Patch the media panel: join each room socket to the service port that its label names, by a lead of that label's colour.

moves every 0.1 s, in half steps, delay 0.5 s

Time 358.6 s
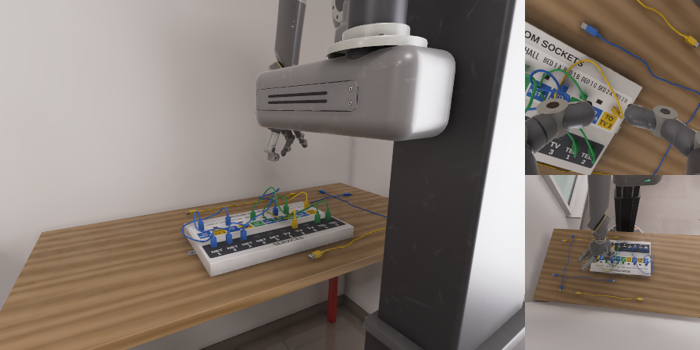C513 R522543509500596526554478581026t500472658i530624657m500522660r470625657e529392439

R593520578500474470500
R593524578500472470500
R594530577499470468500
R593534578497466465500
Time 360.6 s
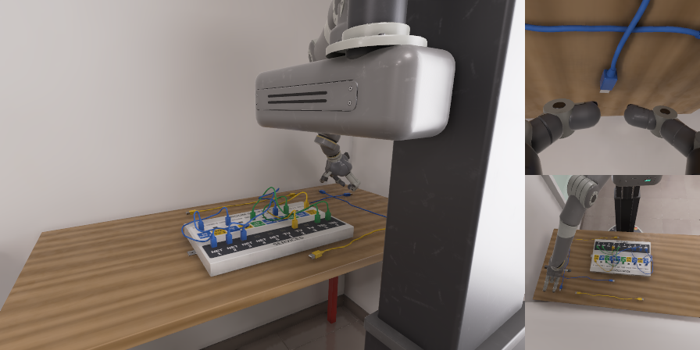C513 R595589567543582538447489584022t500476658i530625657m500521660r470624657e548466469

R489524498500512500500
R496522498
R499522498
R500520497
R500514500
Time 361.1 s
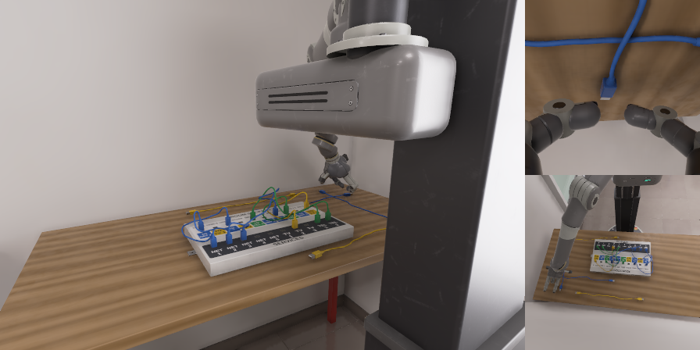C513 R592593566546582533456489589022t500476658i530625657m500521660r470624657e546472469

R500508500
hold
hold
R501502502t500505501m500495500
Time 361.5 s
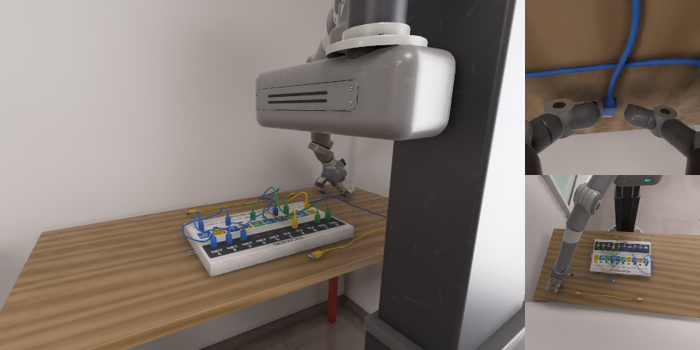C513 R592597566547582532458489590022t500476658i530625657m500521660r470624657e546478468

R503500500
Rm500495500
R500500503t500503500m500495500
Rt500503500m500495500
Rt500503500m500495500
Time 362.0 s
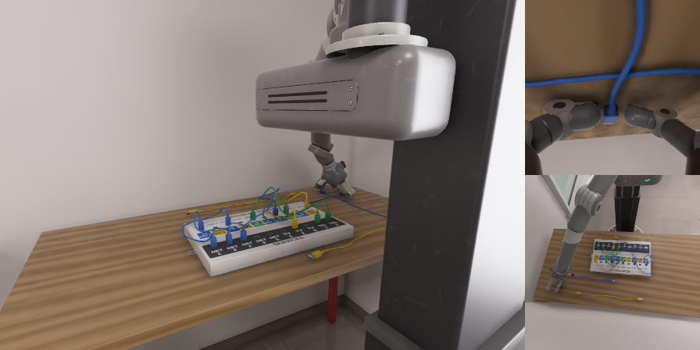C513 R592598566547582532458489590021t500477657i530625657m500521660r470624657e547479468

R500500500t500501499i500499501m500496498r500500501
Rt500501498i500496503m500496497r500498502
R500498500t500503498i500495505m500494497r500496504
R500482500i500493506r500493506
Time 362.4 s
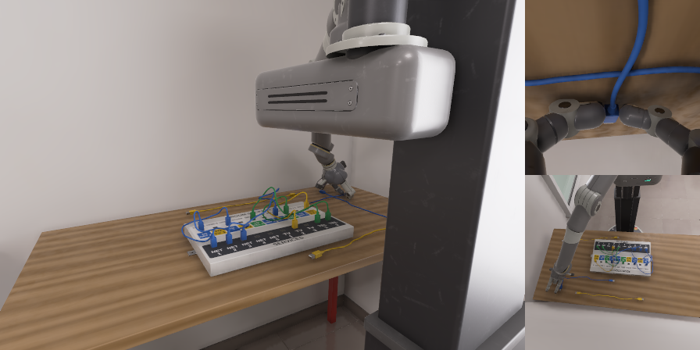C513 R592598566547582532458489590010t500482658i530625657m500515660r470624657e547479468

R499460498499502498500t500504498i500493506m500494497r500492506
R495430494500502503500t500505498m500493497r500493506e493416510
R490408490503504508500t500506497i500495504m500492496r500493505
R481398481506506515500r500494504
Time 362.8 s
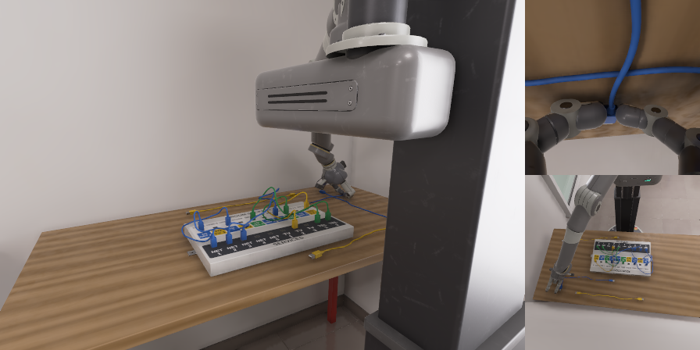C513 R592598566547582532458489590008t500482657i530622659m500513660r470623658e547479468

R472402469509506523500t500507497i500498501m500490495r500498501
R459412458514508532500i500500499r500498501
R450426445519510539500t500508496i500500499m500489494
R437442435520512547500i500497502m500488494
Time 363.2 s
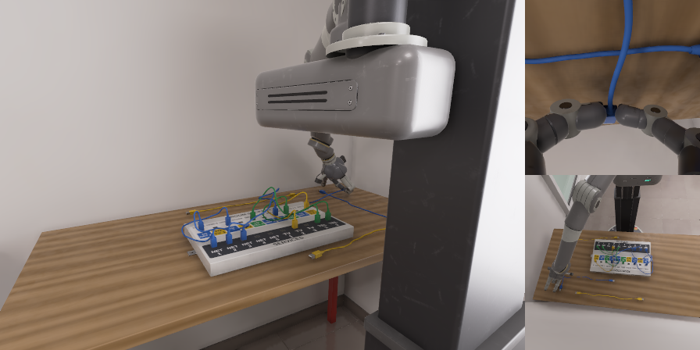C513 R591584565546583533459487590008t500482658i530615665m500513660r470615665e544462470

R427454425522514553500t500509495m500487493
R421464419522516556500m500486493r500499501
R415476416520518557500
R411482417518520559500t500510494i500498501m500485491r500498501e598460457
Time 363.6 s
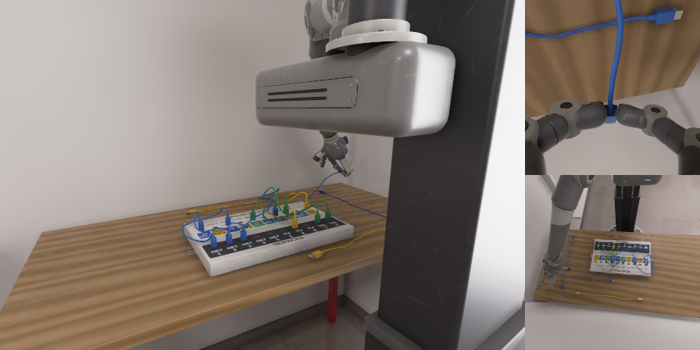C513 R582565557529587541469468590007t500482658i530613666m500513660r470611668e545431465

R411488417517522557500
R410494415516522555500t500511493i500498501m500483490r500498501
R408498416513522555500
R408502416511522552500t500512493i500498501m500482489r500498501
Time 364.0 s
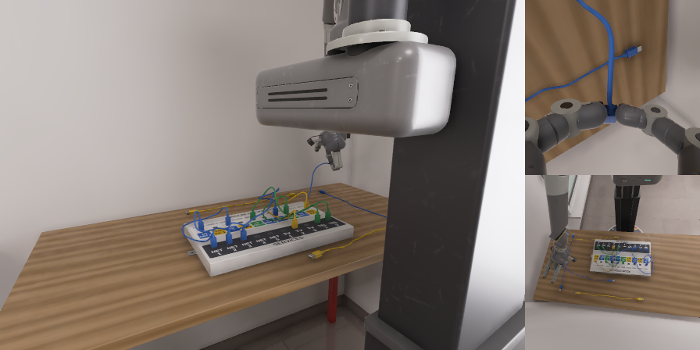C513 R567557542504585552493448585007t500482658i530610668m500513660r470610668e557411456

R408504416508522548500
R405510416506522545500t500513492i500497502m500481488r500497502
R405514419505520544500m500480488
R407518417504520539500t500514492i500497502m500479487r500497502
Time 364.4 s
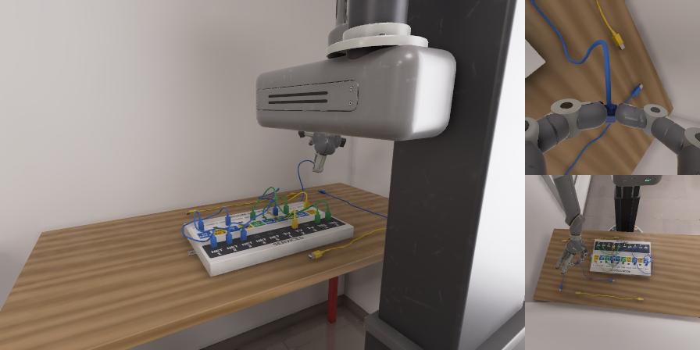C513 R545554521479573565534443575007t500482658i530608669m500513661r470608669e573410450

R408524419502520533500
R411534424501520529500t500515491i500497501m500478486r500497501e485626544
R416544427500522527500e441624551
R432556441501522519500t500516490i500498501m500477485r500498501e444636539
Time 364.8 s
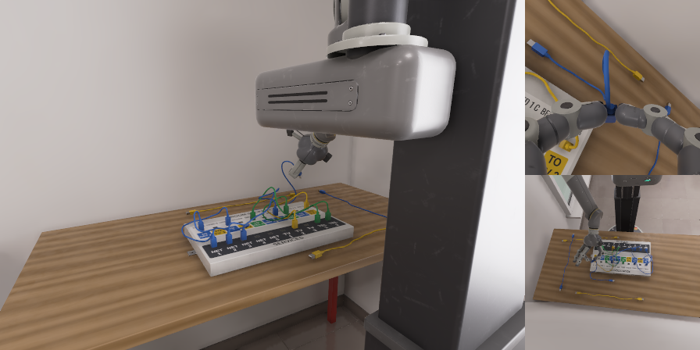C513 R527555505469562572560454565007t500482659i530606671m500513661r470606671e584422453

R452562458503520510500
R476554478502514506500t500517489i500497502m500476484r500497502
R491538492501506502500t500514491i500494503m500479487r500494503
R496520498t500511493i500492504m500483490r500492504
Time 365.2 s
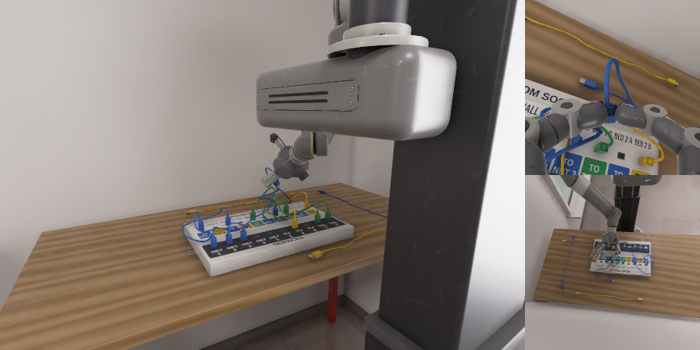C513 R505562487468553579581472552007t500482659i530602673m500513661r470602673e581448462

Rt500510494m500485492
Ri500497501r500497501
R502500499
Ri500507497r500507497
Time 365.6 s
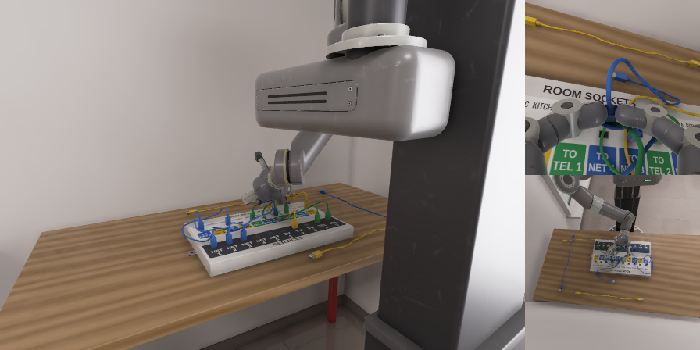C513 R499573481474550583587475542007t500483659i530599674m500513661r470599674e577472464

Ri500517491r500517491
Ri500517491r500517491
Ri500516490r500516490
Ri500516489r500516489
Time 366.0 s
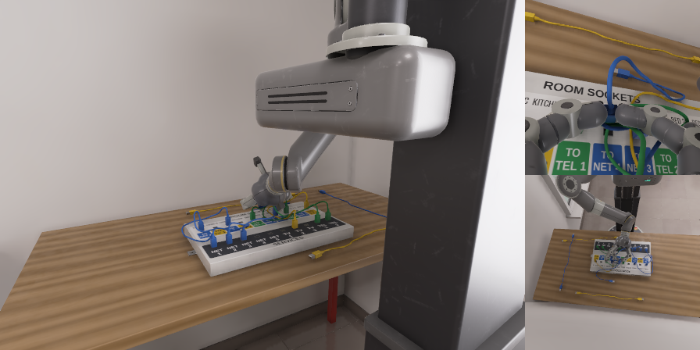C513 R499574481474550582587475542007t500483659i530593677m500513661r470593677e577472464

Ri500515488r500515488
Ri500511491r500511491
hold
hold
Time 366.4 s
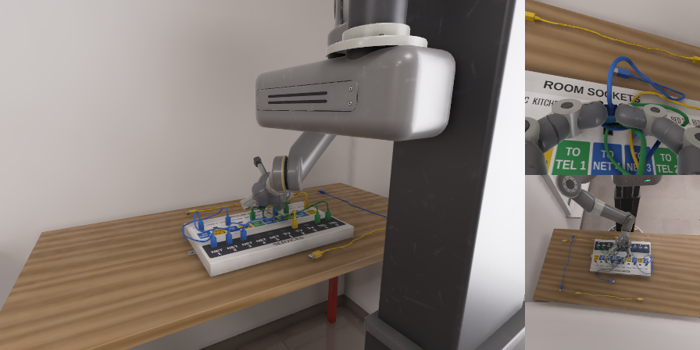C513 R499574481474550582587475542007t500483659i530611668m500513661r470611668e577472464

hold
R516508495490506503500
R531516492480510507500
R528518497480506513500
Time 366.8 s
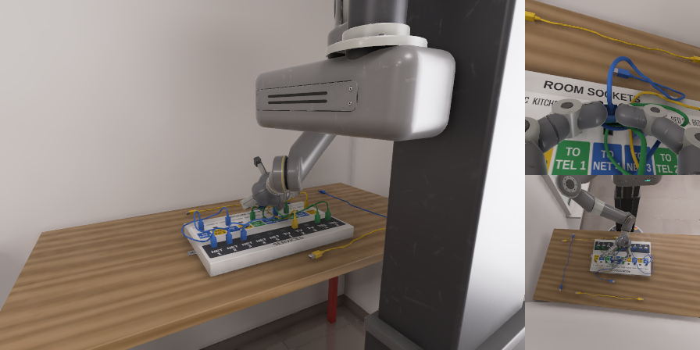C513 R499574481474550582587475542007t500483659i530623658m500513661r470623658e577472464

R516516505485502514500
R507514510492500509500
R502512506
R500508503
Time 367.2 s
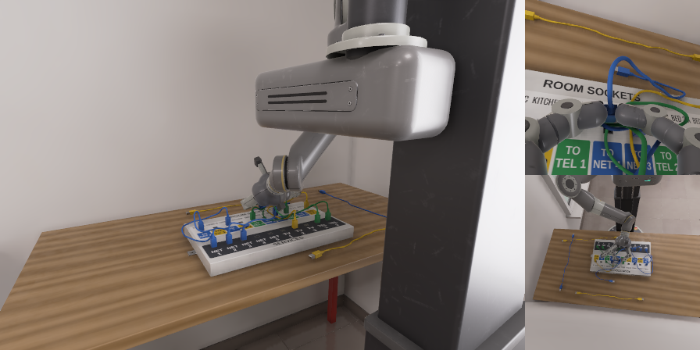C513 R501576480476554581589479541007t500483659i530626656m500513661r470626656e580470463

hold
R496500501
R491500502
R488500504
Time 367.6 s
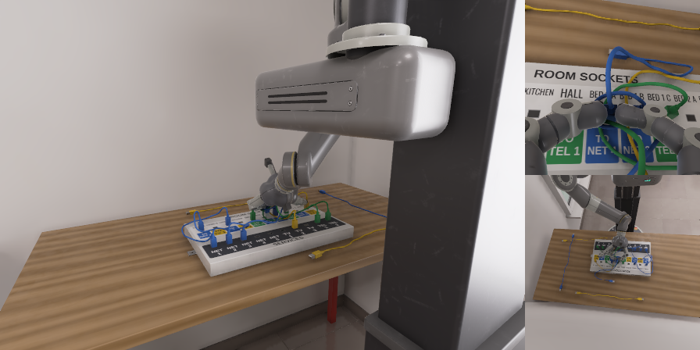C513 R504579481473559576591490541007t500483659i530626656m500513661r470626656e582466463

R488500504
R487500502
R487502502
hold
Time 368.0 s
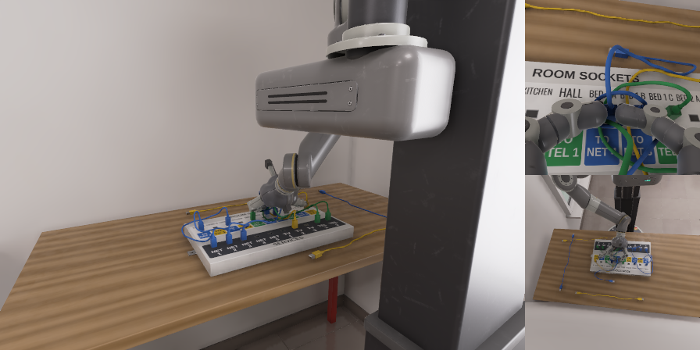C513 R503580481472559576591490541007t500483659i530626656m500513661r470626656e581467463

R494500499
R496500495
R498500494
R500500500
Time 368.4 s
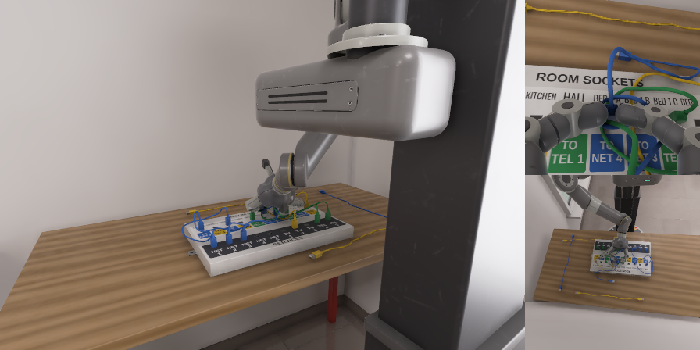C513 R501580482472559576591490541007t500483659i530626656m500513662r470626656e579467463

R500502507
R500502503505500494500
R498500494511500484500
R496502491514502482500
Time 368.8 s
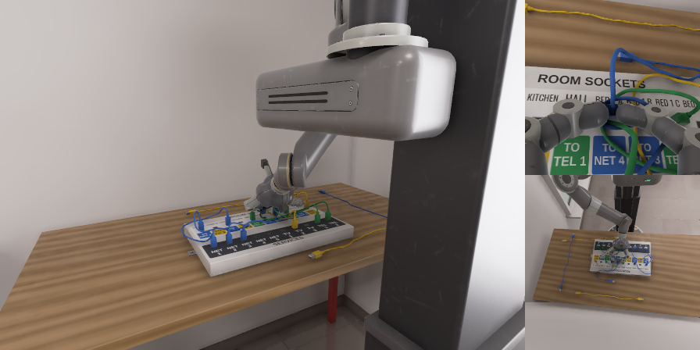C513 R501580482472559576591490541007t500484659i530626656m500514662r470626656e579467463

R492504493514502482500
R494502495509500488500
hold
hold
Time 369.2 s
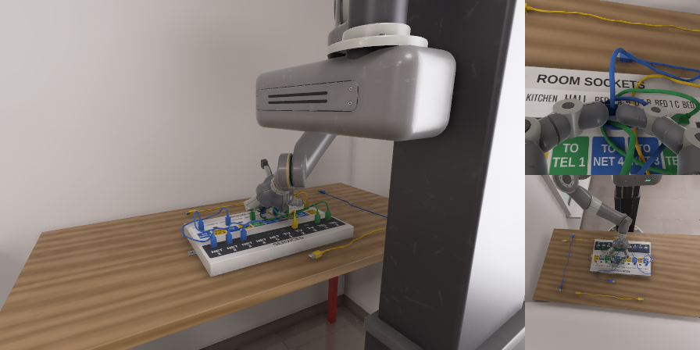C513 R501580482474558577590486541007t500484659i530626656m500514662r470626656e578470464

R498502501
R498504501
R497506500
R496506501
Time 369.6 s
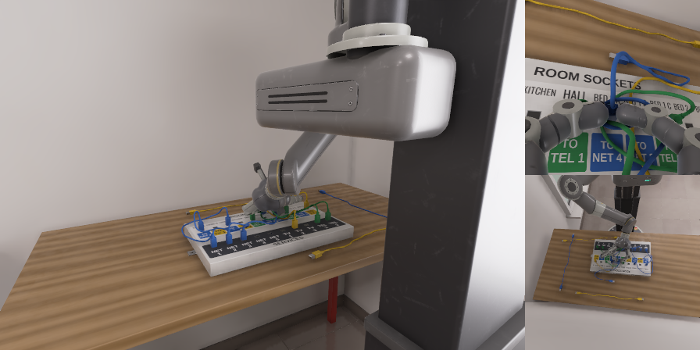C513 R500580481480554581588474539007t500484659i530626656m500514662r470626656e576476464

hold
R498504501
hold
hold
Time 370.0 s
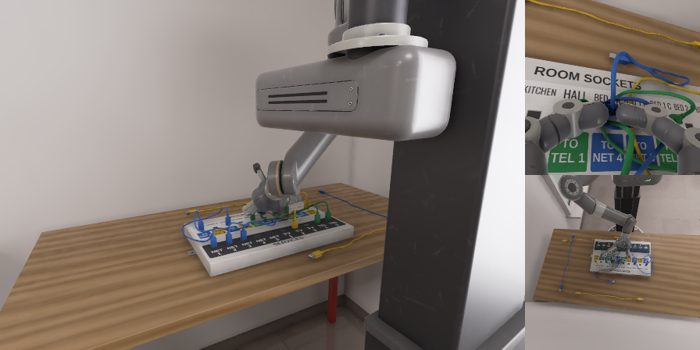C513 R500580481480554581588474539007t500484659i530626656m500514662r470626656e576476464

hold
hold
R502502506491502512500
R507502510484502522500
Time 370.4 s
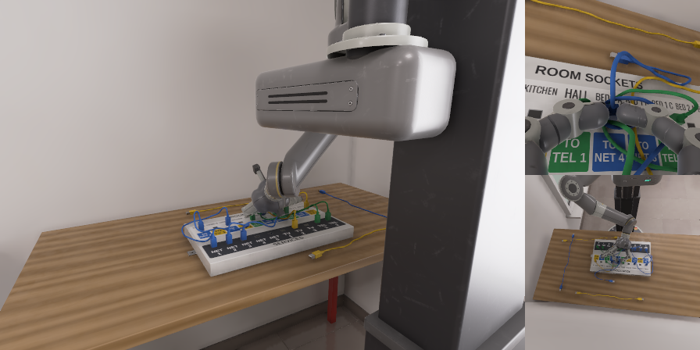C513 R500581480480554581588474539007t500484658i530626656m500514662r470626656e575477463

R511502512481500524500
R511504512483500520500
R508506507490500513500
R504504505
hold
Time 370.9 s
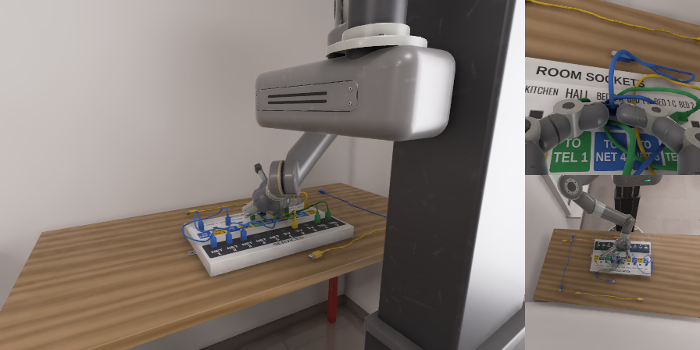C513 R501581481474558577590486540007t500484658i530626656m500514662r470626656e578472463

hold
R501504504498500501500
R502508506498500504500e498496501
R500510507e496504501
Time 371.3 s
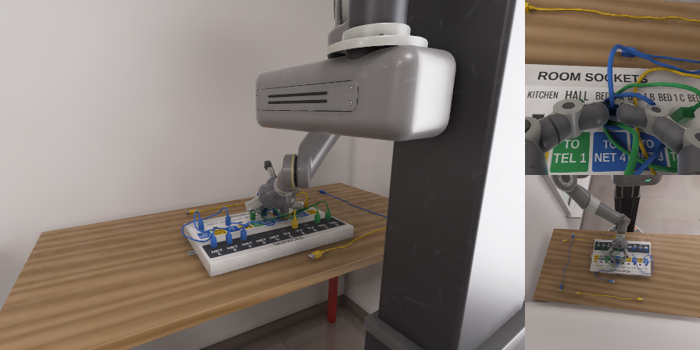C513 R502582482469561573591496541007t500484658i530626656m500514662r470626656e581466463

R499514508499502498500e492506503
R497518510500502497500e491510504
R498522511
R498526511
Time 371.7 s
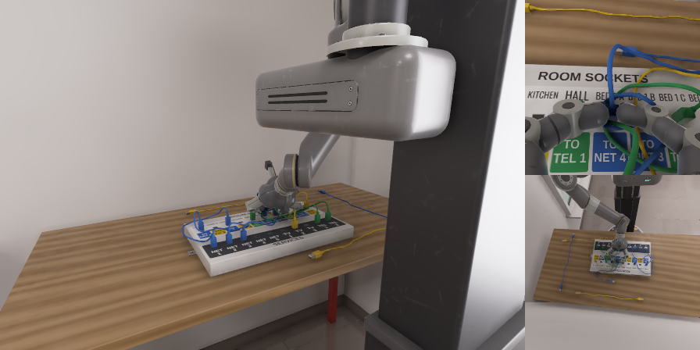C513 R502582482468560573591498542007t500484658i530626656m500514662r470626656e581465463

R497524512
R494522512501504492500
R494522512502504489500
R495520514501504494500
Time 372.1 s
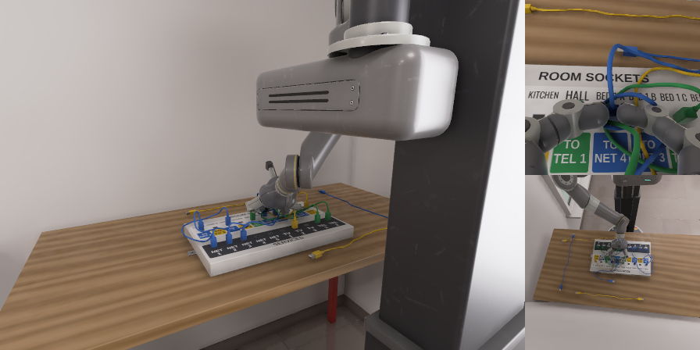C513 R502583482467560573591498542007t500485657i530626656m500515662r470626656e580466463

R496522515500504500500
R498522514500504500500
hold
hold
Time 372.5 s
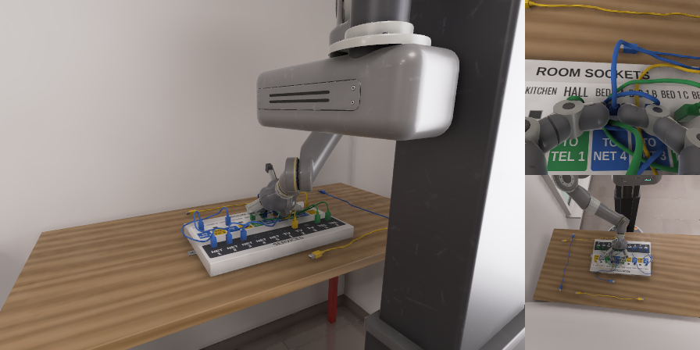C513 R502584482469561573590495543007t500485657i530626656m500515662r470626656e579467463

R498510507t500496501i500499501m500502498r500499501
R498504501t500490502m500507498
R498502501t500488501m500509497
R498500501t500487502m500508499r500499501
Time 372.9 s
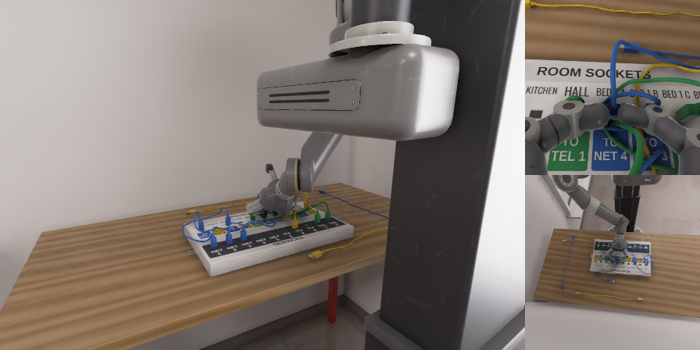C513 R502584482467560573590498543007t500485657i530626656m500515662r470626656e580467463

Rt500489502m500502500
R496500501t500491502m500499501
R498494497t500493503r500499500
R500492493t500498502m500501500
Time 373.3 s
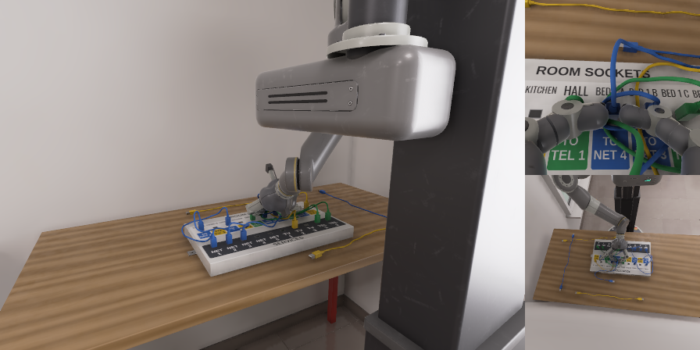C513 R502584482469561573591497542019t500479656i530625657m500521659r470625656e580467463

R502494496t500505500i500498501m500498499r500499501
Rt500509498i500495505m500494497r500494505
Rt500511496i500492506m500490495r500492506
Rt500501500i500502498m500499500r500501499
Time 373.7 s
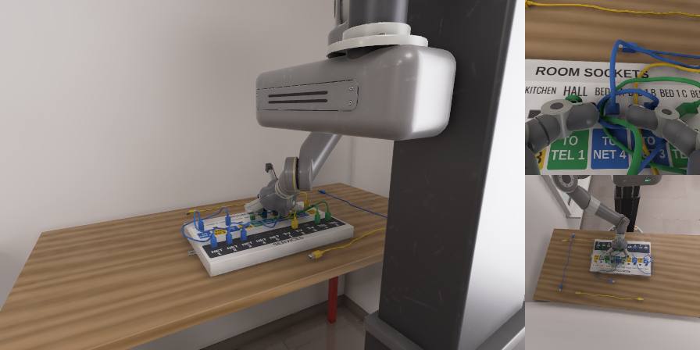C513 R502583481469561573591496542026t500472657i530625657m500522660r470624657e580467463

Rt500501500i500499501m500499501r500501500
Rt500499501i500495504m500501502r500496503
Rt500497501i500503497m500504502r500503497
Rt500497501
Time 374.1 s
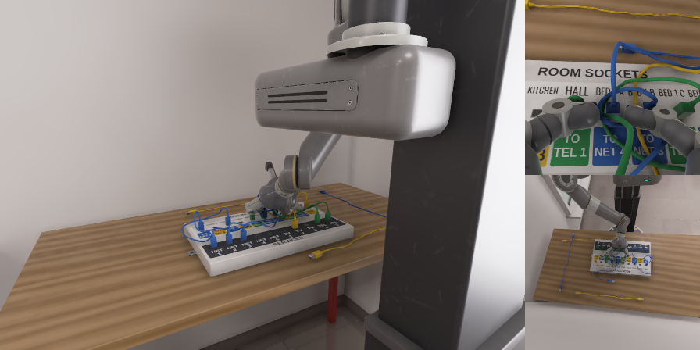C513 R502582481470561573591496541016t500478656i530620661m500517657r470619662e581467463

hold
hold
R502482496
R504462495501498502500
